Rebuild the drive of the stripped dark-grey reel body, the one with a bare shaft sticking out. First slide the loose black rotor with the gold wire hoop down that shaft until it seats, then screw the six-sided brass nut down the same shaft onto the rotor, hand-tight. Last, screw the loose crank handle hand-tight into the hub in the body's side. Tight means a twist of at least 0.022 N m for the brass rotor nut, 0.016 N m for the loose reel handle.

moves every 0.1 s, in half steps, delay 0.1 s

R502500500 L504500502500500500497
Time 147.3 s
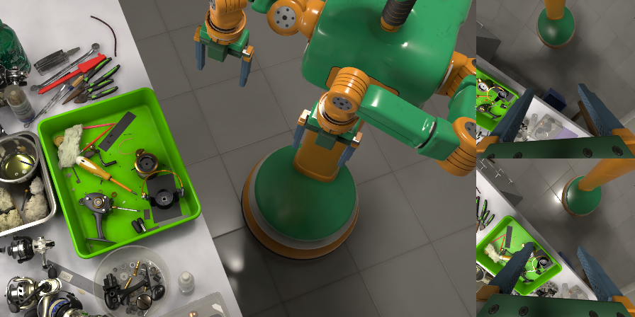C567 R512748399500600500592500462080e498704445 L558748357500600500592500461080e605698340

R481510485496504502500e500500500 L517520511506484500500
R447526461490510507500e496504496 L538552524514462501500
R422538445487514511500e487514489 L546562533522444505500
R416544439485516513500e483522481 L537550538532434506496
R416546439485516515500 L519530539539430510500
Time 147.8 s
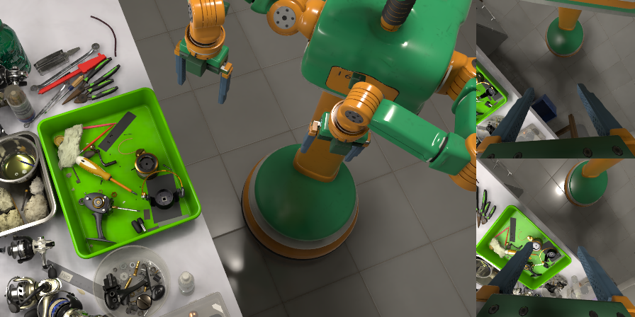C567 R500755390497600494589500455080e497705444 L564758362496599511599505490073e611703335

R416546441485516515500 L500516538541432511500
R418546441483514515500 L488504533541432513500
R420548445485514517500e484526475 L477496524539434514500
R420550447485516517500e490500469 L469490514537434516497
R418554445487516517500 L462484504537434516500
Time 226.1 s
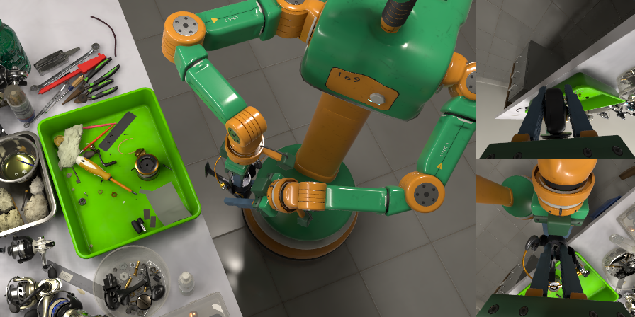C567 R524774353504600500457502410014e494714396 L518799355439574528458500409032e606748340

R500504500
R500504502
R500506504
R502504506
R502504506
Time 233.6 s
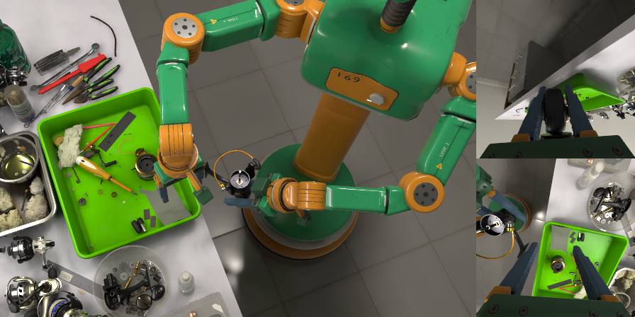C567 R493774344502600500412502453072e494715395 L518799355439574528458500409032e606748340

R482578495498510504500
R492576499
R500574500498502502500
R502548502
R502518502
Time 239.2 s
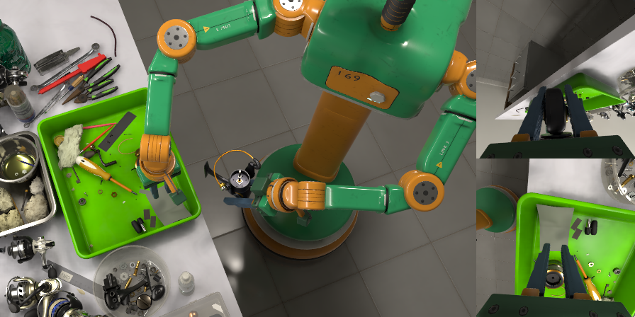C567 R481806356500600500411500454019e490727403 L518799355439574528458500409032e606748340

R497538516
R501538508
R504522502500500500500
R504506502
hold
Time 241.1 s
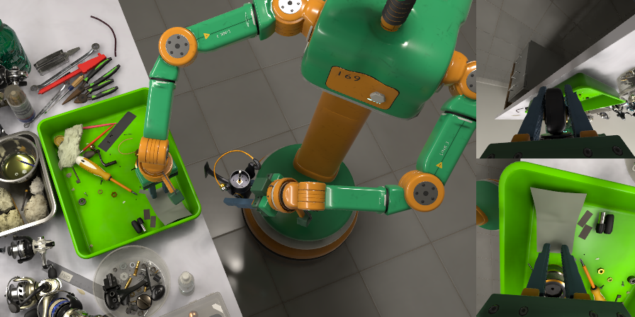C567 R480817360500600500412500453019e491732403 L518799355439574528458500409032e606748340

hold
hold
hold
hold
hold
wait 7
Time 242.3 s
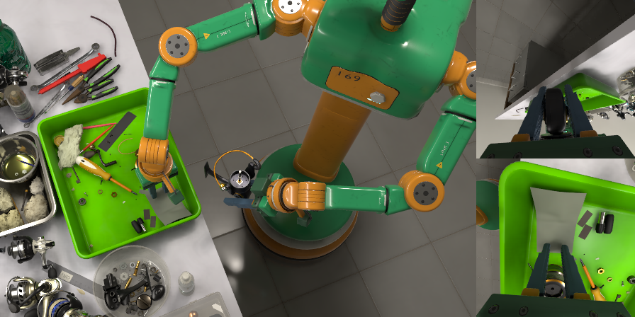C567 R480817360500600500412500453019e491732403 L518799355439574528458500409032e606748340

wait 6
R504500500
R506500498
R508500493
R507500492
R509500489
R509500489
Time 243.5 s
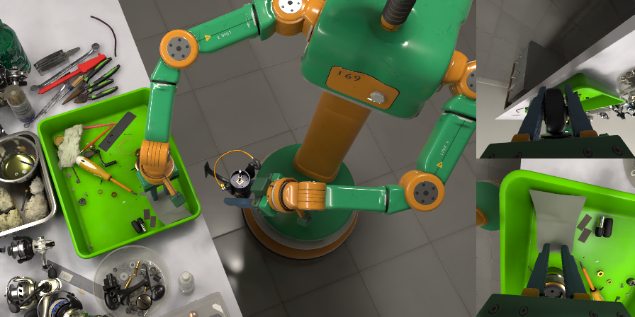C567 R480817358500600500412500453019e492732402 L518799355439574528458500409032e606748340

R507500492
R507500492
R509500491
R509500491
R507500490
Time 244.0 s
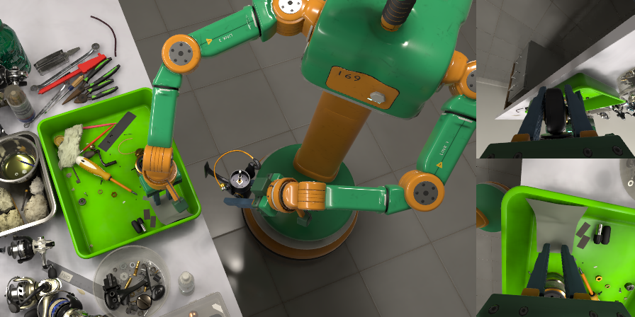C567 R482817355500600500412500453019e493733400 L518799355439574528458500409032e606748340

R507500490
R507500492
hold
hold
hold
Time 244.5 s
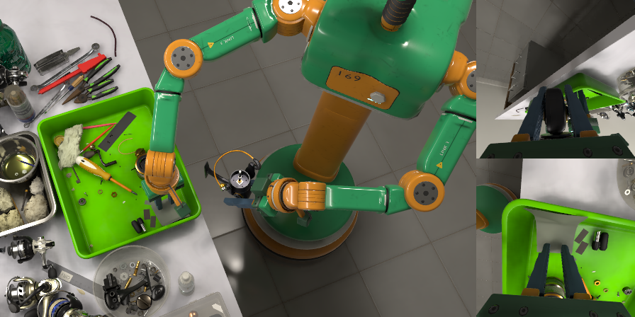C567 R483817353500600500412500453019e494733397 L518799355439574528458500409032e606748340

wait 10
R504500502
R506498498
R506498494
R507500492
R507500492
R509498491
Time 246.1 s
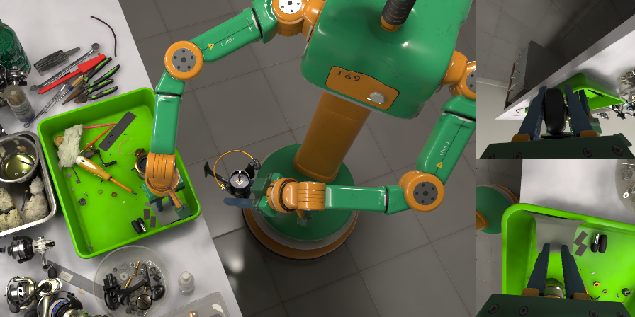C567 R484817352500600500412500453019e494733396 L518799355439574528458500409032e606748340

R507498492
R507498492
R507500492
R507498492
R507498492
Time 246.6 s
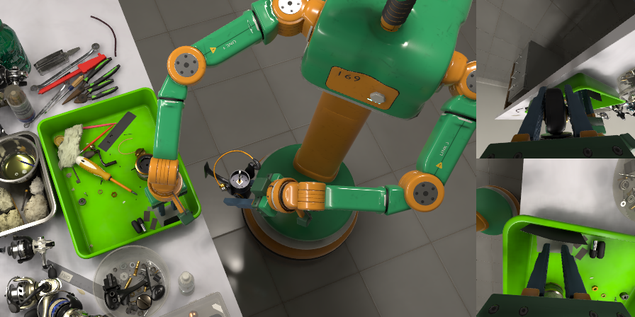C567 R485817349500600500412500453020e495734394 L518799355439574528458500409032e606748340

R509498489
R509498491
R506498496
hold
hold
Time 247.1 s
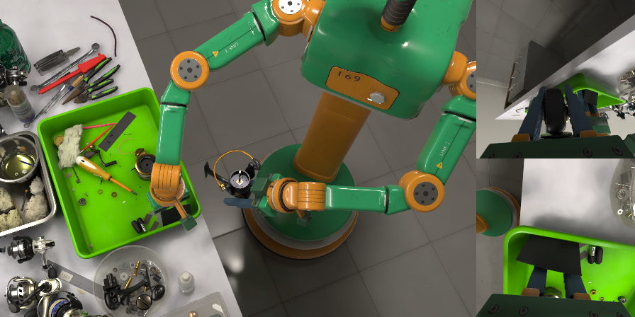C567 R486817347500600500412500453019e497734392 L518799355439574528458500409032e606748340

hold
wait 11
R504498502492500497500
R504498502483500491500
R502498502479500489500
R502498504479500487500
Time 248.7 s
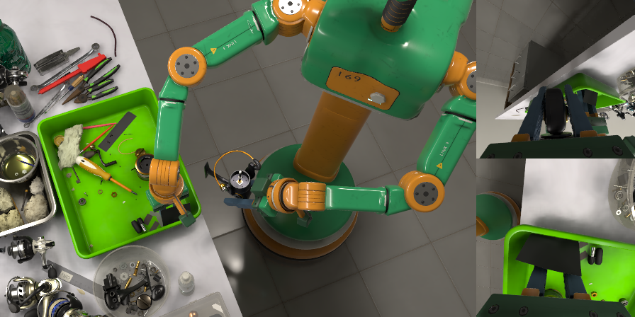C567 R486817346503600494412500453019e495734395 L518799355439574529458500409032e606748340

R504498504479498487500
R504500502479498489500
R504500502479500489500
R504500502479500487500
R504500502479500487500
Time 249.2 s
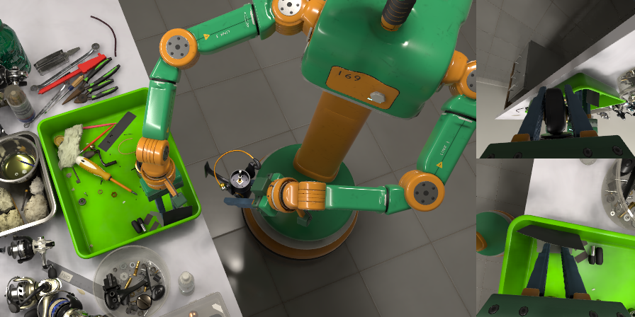C567 R486816347513596475412500453019e491735405 L518799355439574528458500409032e606748340

R504500504479500489500
R504502504479500489500
R504502504479500487500
R504502502479500487500
R504502502479500489500
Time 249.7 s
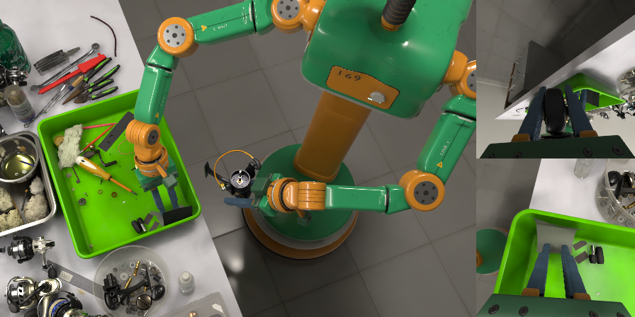C567 R486815347523587457412500453019e490737413 L519799355439574528458500409032e606748340

R506502502479498489500
R506502502481498489500
R506504502490500493500
R504504502
hold
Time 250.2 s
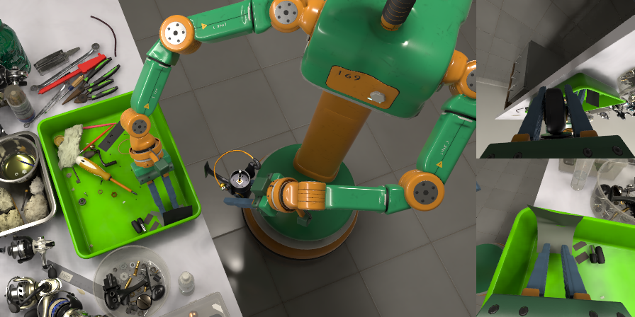C567 R486815347530577443412500453019e491741417 L518799355439574528458500409032e606748340

hold
hold
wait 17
R506502502
R506500500
R506500496
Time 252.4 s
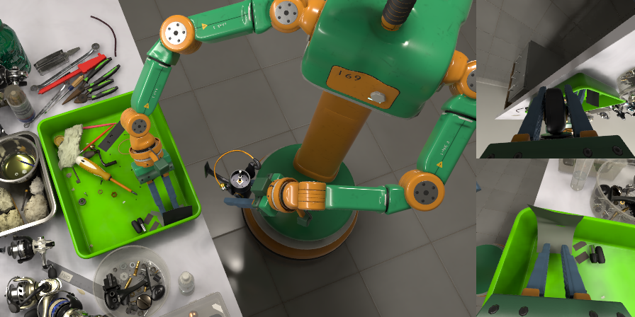C567 R486815347530577443412500453019e491741417 L518799355439574528458500409032e606748340

R508500493
R509500491
R509500491
R507500492
R505500490
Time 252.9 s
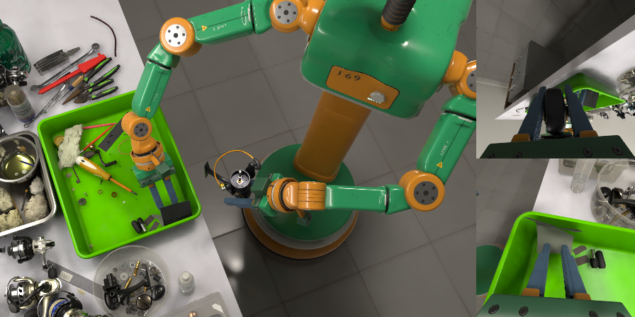C567 R487815345530577444412500453019e492741416 L518799355439574528458500409032e606748340

R505500490
R506500494
R506500498
R504500502
R502498504
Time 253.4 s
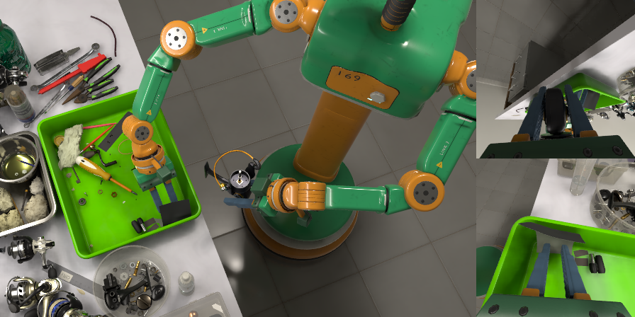C567 R488815343530577444412500453019e492742414 L518799355439574528458500409032e606748340

R502496506
R502496506
R500496506
R500494506
R500494506
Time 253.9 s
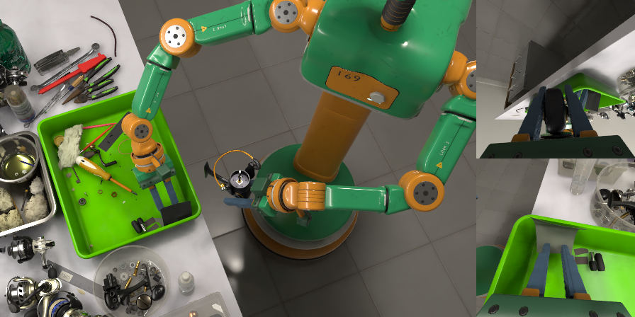C567 R487814344530577444412500453019e492741415 L518799355439574528458500409032e606748340

hold
R502496504
hold
hold
hold
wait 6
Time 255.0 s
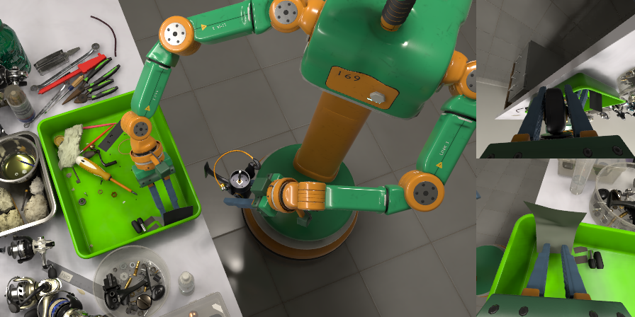C567 R487814345530577444412500453019e491740416 L518799355439574528458500409032e606748340

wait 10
R502498502508500505500
R502498504519502511500
R500498504525502512500
R500498506525502512500
R500500506525502512500
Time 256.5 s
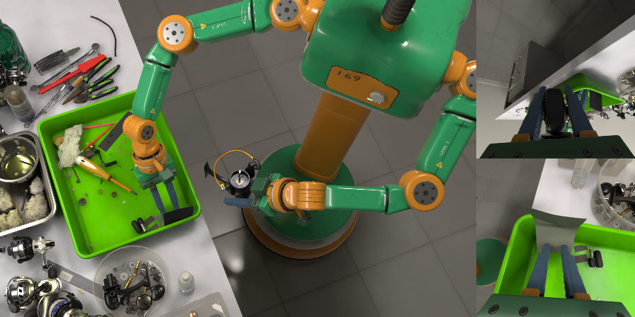C567 R487814345526584452411500453019e490738414 L518799355439574528458500409032e606748340

R500502506525502512500
R498502506523502515500
R500500504523502515500
R502502504525502512500
R500504506525502512500
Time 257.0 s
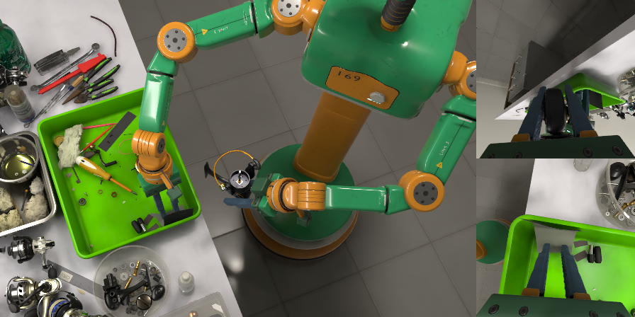C567 R486815346515595472411500455019e491734407 L518799355439574528458500409032e606748340

R500504506523502513500
R500504506523502513500
R500504506525502514500
R502504506523502513500
R502502504515502509500
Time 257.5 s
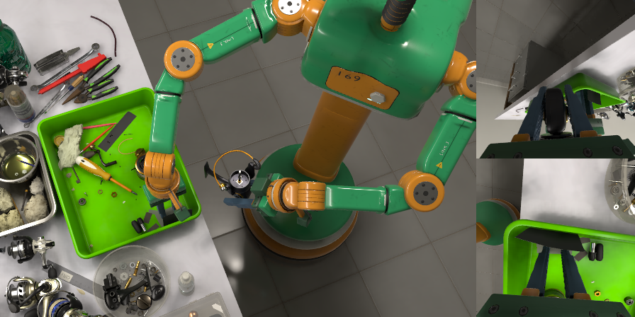C567 R486816347504600494410501456019e495734396 L518799355439574528458500409032e606748340

hold
R504498500500502500500
R506500494498502500500
R507500492498504500500
R507498492500504500500
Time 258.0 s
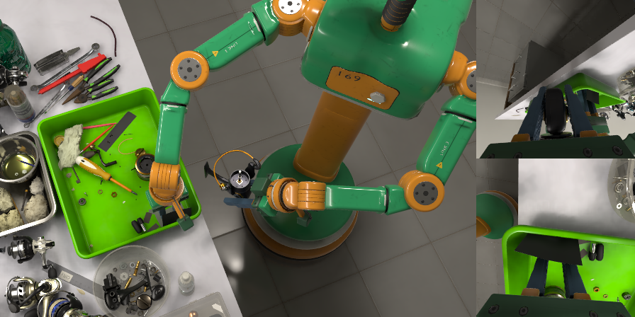C567 R486817347500600500409500458020e497735392 L518799355439574528458500409032e606748340

R507500492500504500500
R507498492
R507498492498504500500
R505500492
R506500496500502502500
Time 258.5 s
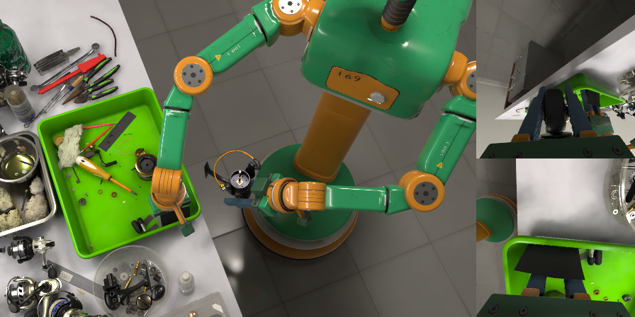C567 R487817344500600500408500462019e499735389 L518799355439574528458500409032e606748340

R504498500
R504496502
R502494502
R502494504
R502494506
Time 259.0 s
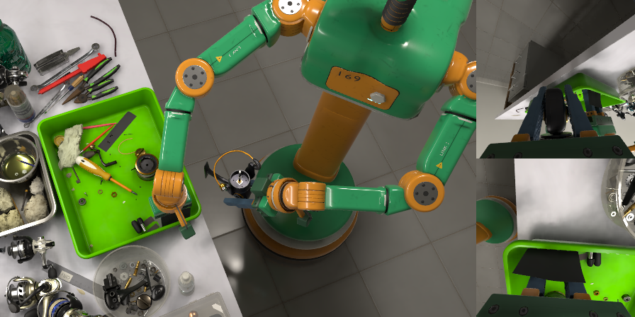C567 R487816343500600500407500462019e499735389 L518799355439574528458500409032e606748340

R501494508
R501494510
R501494510
R499496510
hold
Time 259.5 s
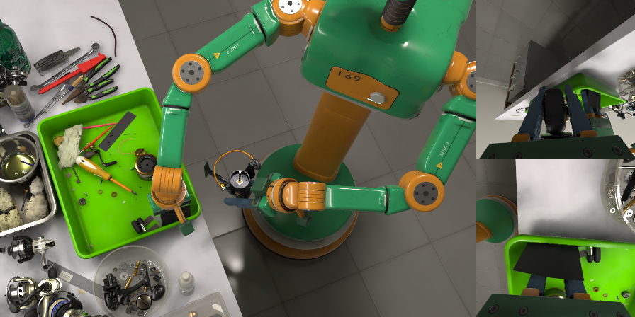C567 R487815345500600500407500462019e497734391 L518799355439574528458500409032e606748340

hold
hold
hold
hold
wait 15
R501498510
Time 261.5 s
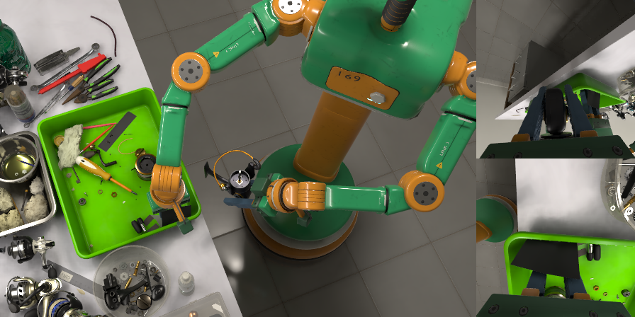C567 R486815345500600500407500462019e497734391 L518799355439574528458500409032e606748340

R497498516
R495496520
R497496520
R497498518
R497498518
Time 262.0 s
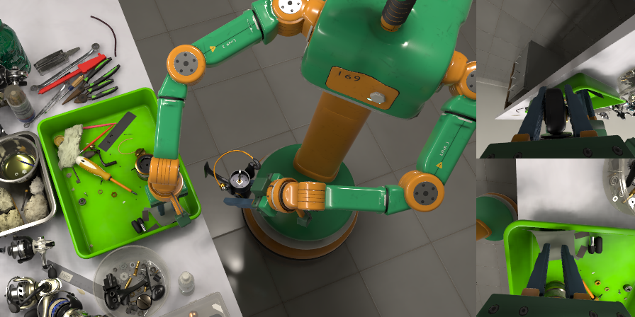C567 R485815349499600500408500462019e495733394 L518799355439574528458500409032e606748340

R497498518
R495498520
R495498520
R495498518
R497498518
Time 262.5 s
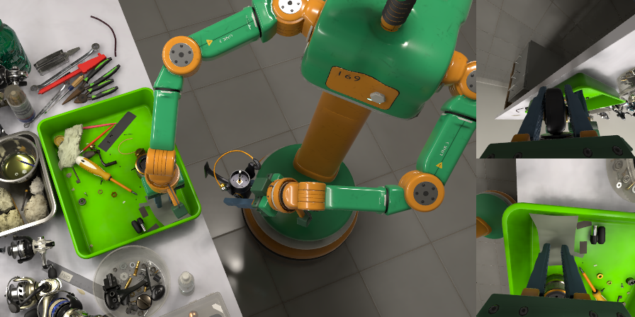C567 R483815354500600500407500462019e493732399 L518799355439574528458500409032e606748340

R497498518
R499498512
hold
hold
hold
hold
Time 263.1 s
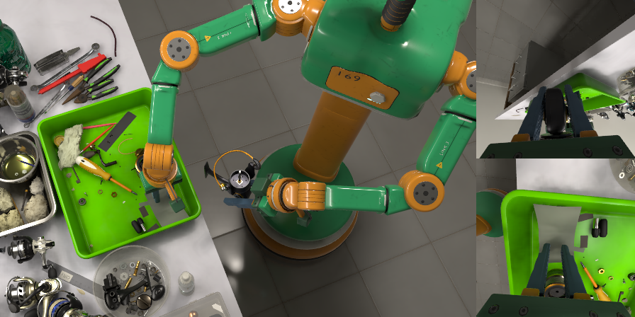C567 R482815356500600500407500462019e492732401 L518799355439574528458500409032e606748340

hold
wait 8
R504502502
R502504502
R502504502
R502504502
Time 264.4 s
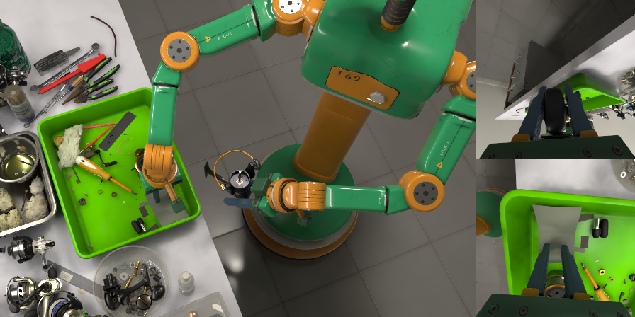C567 R482815356500600500407500462019e492732401 L518799355439574528458500409032e606748340

R504506502
R504506502
hold
hold
R502500502500506500500
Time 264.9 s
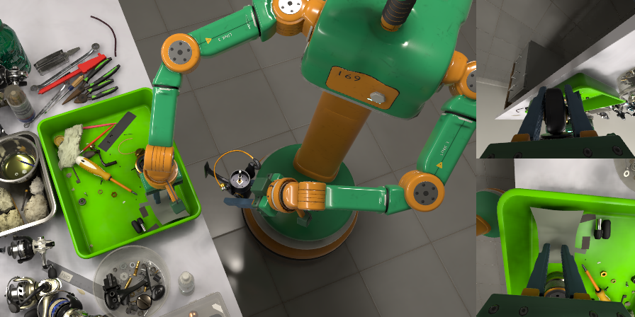C567 R482817356500600500407500462019e492733400 L518799355439574528458500409032e606748340

R500500502500510500500e502496494
R500498504500512500500
R500500502500512500500
R502500502500514500500
R502498504500512500500
